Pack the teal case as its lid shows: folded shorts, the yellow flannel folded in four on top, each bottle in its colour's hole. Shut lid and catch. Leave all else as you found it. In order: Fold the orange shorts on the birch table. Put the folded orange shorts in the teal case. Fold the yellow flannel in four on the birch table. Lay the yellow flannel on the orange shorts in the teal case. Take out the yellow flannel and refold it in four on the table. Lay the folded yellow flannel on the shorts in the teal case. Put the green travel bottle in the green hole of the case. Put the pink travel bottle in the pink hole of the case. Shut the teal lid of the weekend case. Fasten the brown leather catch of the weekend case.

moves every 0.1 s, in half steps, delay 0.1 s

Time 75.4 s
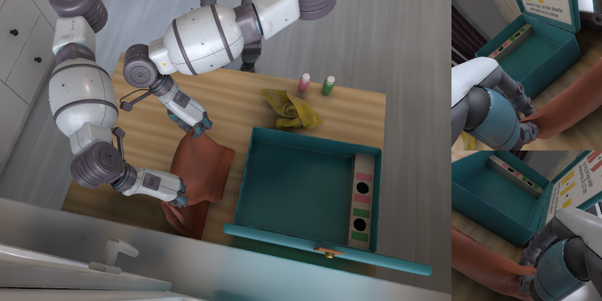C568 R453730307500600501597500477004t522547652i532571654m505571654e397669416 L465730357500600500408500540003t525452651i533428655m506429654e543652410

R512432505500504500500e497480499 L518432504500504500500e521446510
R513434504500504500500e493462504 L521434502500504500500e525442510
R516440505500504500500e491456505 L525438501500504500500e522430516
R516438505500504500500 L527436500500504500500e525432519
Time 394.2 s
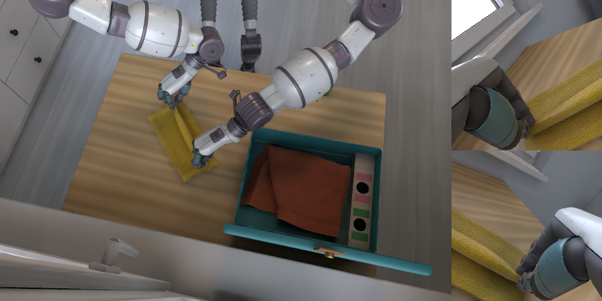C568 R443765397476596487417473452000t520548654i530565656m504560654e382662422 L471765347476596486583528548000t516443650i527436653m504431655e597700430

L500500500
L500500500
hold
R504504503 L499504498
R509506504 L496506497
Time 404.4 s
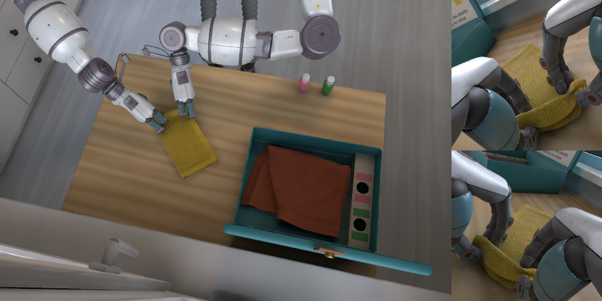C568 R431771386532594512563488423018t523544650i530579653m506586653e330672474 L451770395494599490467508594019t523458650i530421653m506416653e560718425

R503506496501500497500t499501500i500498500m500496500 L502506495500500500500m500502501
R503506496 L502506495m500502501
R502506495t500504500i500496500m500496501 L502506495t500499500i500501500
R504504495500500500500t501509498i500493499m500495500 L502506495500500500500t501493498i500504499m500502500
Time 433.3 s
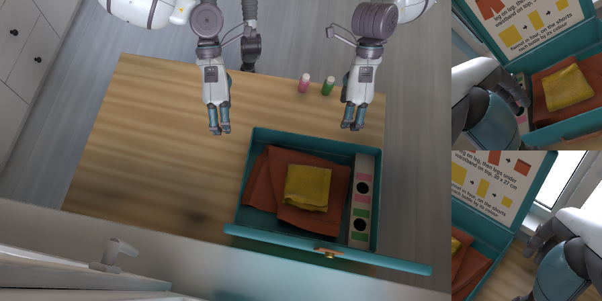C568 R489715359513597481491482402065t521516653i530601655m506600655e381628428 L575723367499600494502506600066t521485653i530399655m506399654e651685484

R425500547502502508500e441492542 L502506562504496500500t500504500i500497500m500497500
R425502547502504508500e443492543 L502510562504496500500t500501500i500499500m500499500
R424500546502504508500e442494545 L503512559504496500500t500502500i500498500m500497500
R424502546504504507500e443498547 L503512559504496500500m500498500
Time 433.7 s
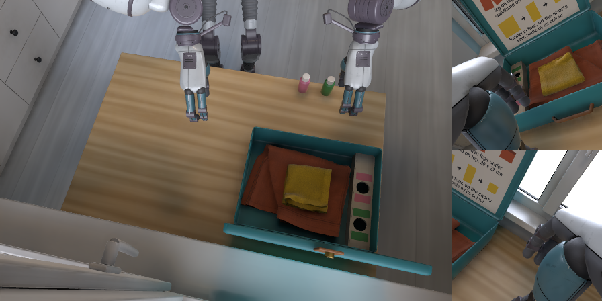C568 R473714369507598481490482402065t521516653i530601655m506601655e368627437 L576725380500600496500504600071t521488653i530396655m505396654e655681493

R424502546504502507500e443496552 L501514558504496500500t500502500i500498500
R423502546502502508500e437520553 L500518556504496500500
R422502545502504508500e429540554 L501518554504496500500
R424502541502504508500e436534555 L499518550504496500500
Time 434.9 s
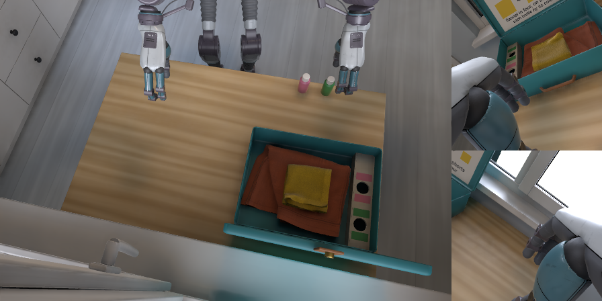C568 R445715384498598483488483402065t521516653i530601655m506601655e344633458 L576731400500600500495500600075t521490653i530394655m505395654e659675507

L499522537499508494500t500499500i500501500
L499530541501512493500t500496500i500503500m500504500
L499540541501514493500t500496500i500504500m500505500
L499544537501514493500i500504500m500505500
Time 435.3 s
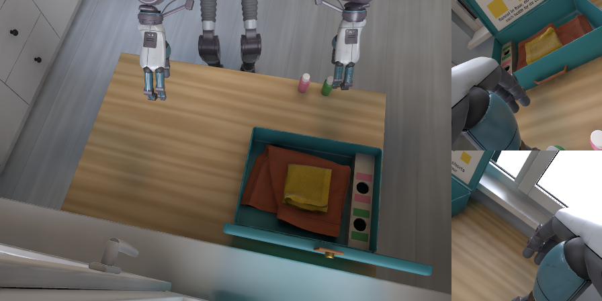C568 R445715385498598483488483402065t521516653i530601655m506601655e344633458 L576736407504600500501500600069t521487653i530397655m505397654e660673511

R500500500 L501548529501510493500t500496500i500505500m500504500
L499552521500506496500t500496500i500503500m500502500
L500556513501504497500t501485498i500510499m500505499
L501556506t500499500i500502500m500503500
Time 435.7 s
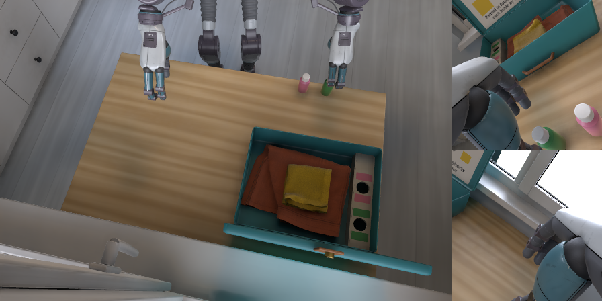C568 R445715385498598483488483402065t521516653i530601655m506601655e344633458 L576746413509600499508500600060t521482653i530402655m506402655e661672515

L502548504t500499500i500503500m500504500
L500534500t500497500i500503500
L498516501t500491499i500507499m500503499
L500506500t499500500i500501500m500501500
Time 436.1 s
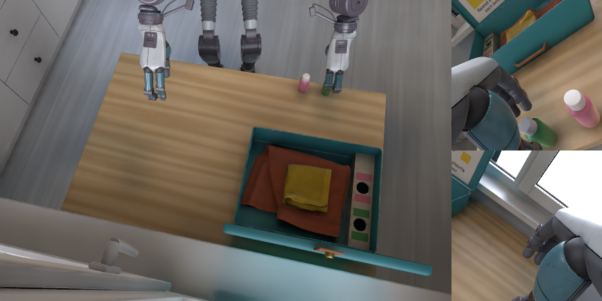C568 R445715385498598483488483402065t521516653i530601655m506601655e344633458 L576754413509600500508500600049t522476653i530407655m506406654e660675514

Lt500504500i500498500
Lt500506501m500499501
Lt500499500i500502500m500501500
Lt500499500i500501500m501500500
Lt500495500i500503500m500502500
Lt500499500i500501500
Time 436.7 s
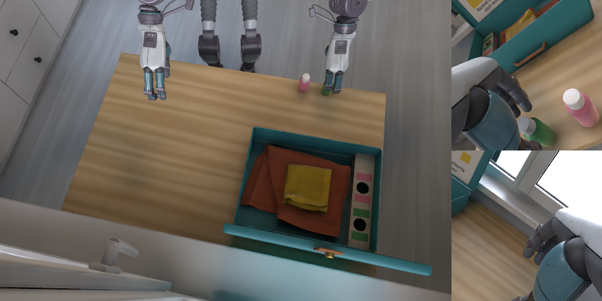C568 R445715385498598483488483402065t521516653i530601655m506601655e344633458 L576755413509600499508500600047t521476653i530409654m506407654e660675514

Lm500501500
Lt500495500i500503500m500502500
Lt500498500i500502500m500503500
Lt500499500i500500501m500501500
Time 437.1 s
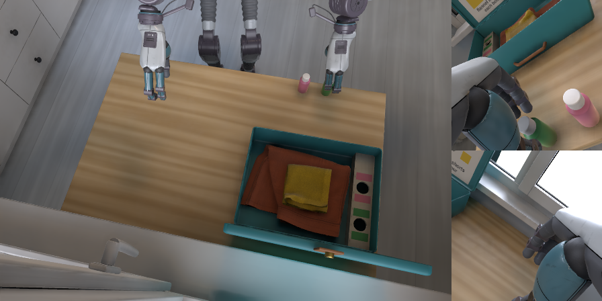C568 R445715385498598483488483402065t521516653i530601655m506601655e344633458 L576755413509600499508500600042t522472653i530411654m506409654e660675514

Lt500497500i500503500m500502500
Lt499500500i500501500
Lt500499500i500502500m500501500
Lm500502500
Lt500499500i500502500
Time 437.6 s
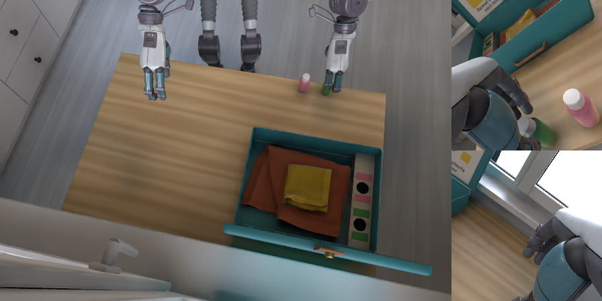C568 R445715385498598483488483402065t521516653i530601655m506601655e344633458 L576755413509600499508500600038t521471653i530413655m506411654e660675514

Lt500497500i500503500m500505500
Li500503500m500501500
Lt500499500m500501500
Lt500498500i500502500m500503500
Li500502500m500501500
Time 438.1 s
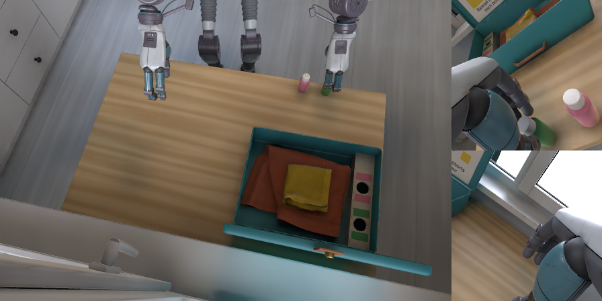C568 R445715385498598483488483402065t521516653i530601655m506601655e344633458 L576755413509600499508500600033t521468653i530416655m506414654e660675514

Lt500494499i500505499m500502500
Lt500498500i500501500m500502500
Lt500498500i500502500m500501500
Lt500496499i500504499m500502499
Lt500499500i500503500m500502500
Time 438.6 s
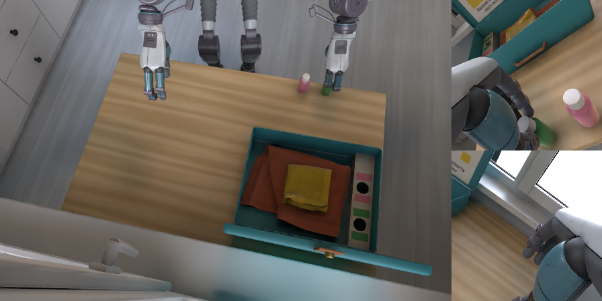C568 R445715385498598483488483402065t521516653i530601655m506601655e344633458 L576755413509600499508500600026t522465653i530419655m506417654e660675514

Lt500497500i500505500m500505500
hold
Lt500497500i500505500m500505500
Lt500502500i500499500m500505500
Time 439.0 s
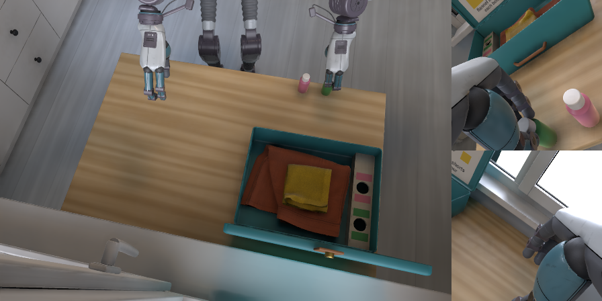C568 R445715385498598483488483402065t521516653i530601655m506601655e344633458 L576755413509600499508500600021t522463653i530423655m506420654e660675514

Lm500505500
Lm500505500
Lt500496499i500504499m500499499
Lt500491498i500507498m500499499
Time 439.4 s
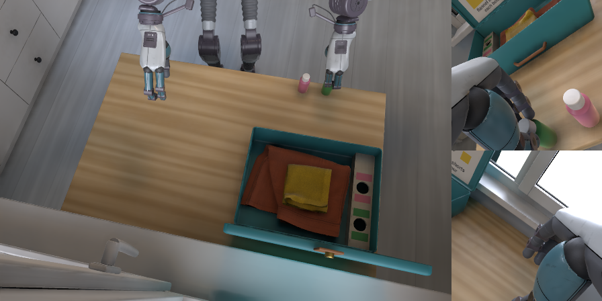C568 R445715385498598483488483402065t521516653i530601655m506601655e344633458 L576755413509600499508500600020t522465653i530423655m506426655e660675514

Lt500492499i500506499
Lm500501500
Li500505499
Lt501493498i500506498m500503499
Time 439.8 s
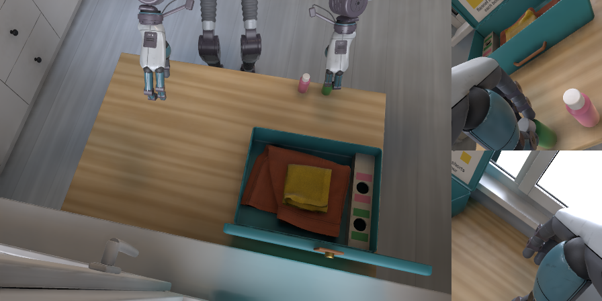C568 R445715385498598483488483402065t521516653i530601655m506601655e344633458 L576755413509600499508500600017t521462653i530425655m506424654e660675514

hold
Lt501492498i499507498m500503499
Lt501491498
hold
L500498500
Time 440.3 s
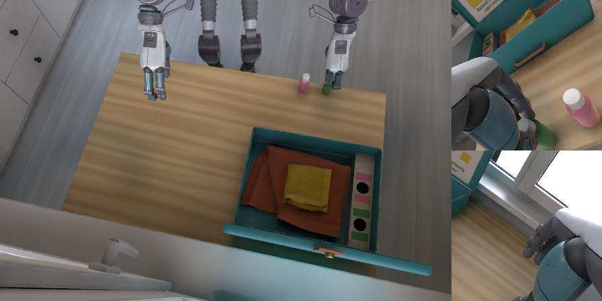C568 R445715385498598483488483402065t521516653i530601655m506601655e344633458 L576755413509600499508500600016t521462653i530426655m506425654e660675514

L500486500i500507498
L499468498t502490498m500503499
L500446496
L501434493
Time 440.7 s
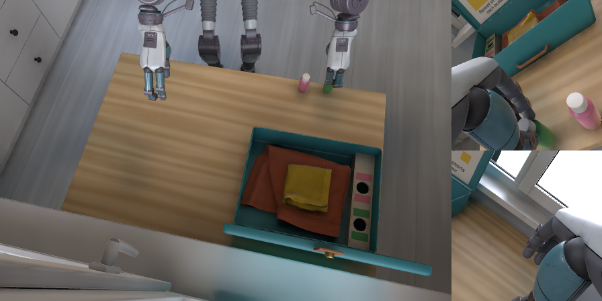C568 R445715384498598483488483402065t521516653i530601655m506601655e344633458 L576750413509600499508500600016t521462653i530426655m505425654e660674514

L503432480500502500500t501489497i500508498
L507436465500504500500
L511446452500504500500
L512454444500504500500m501504499
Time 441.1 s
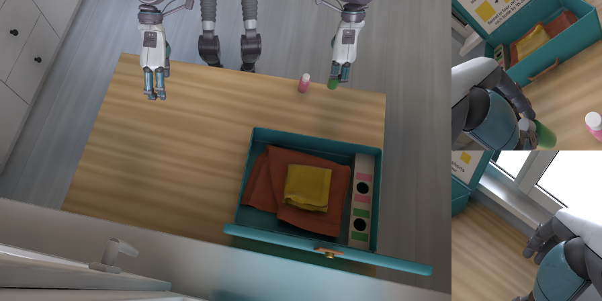C568 R445715385498598483488482402065t521516653i530601655m506601655e344633458 L577737408509600499510500599015t521461653i530426655m505425654e660672514

L513460437500504500500e492512462
L512464435500504500500e493510461
L513468433
L514472432499504498500
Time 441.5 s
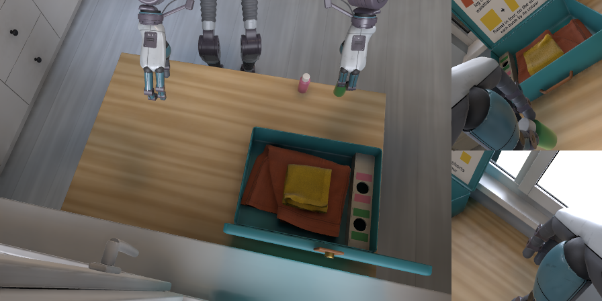C568 R445715385497598483488483402065t521516653i530601655m506601655e344633458 L580729396508600499513500599015t521461653i530426655m506425655e659674507

L514478432
L514482430498506501500
L513484428498506501500
L514486427499506498500
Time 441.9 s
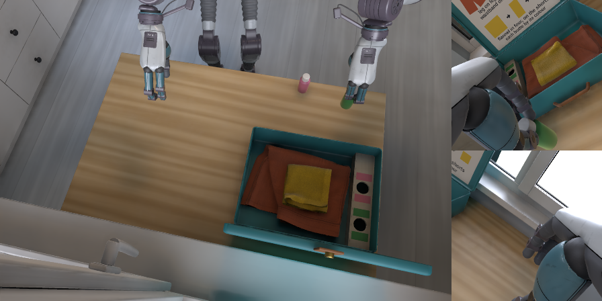C568 R445715385497598483488483402065t521516653i530601655m506601655e344633458 L583725381508600499516500599015t521461653i530426655m506425655e657678498

L513488428499506498500
L514488427497506499500
L513490428498506501500
L513492428500506500500e477508451
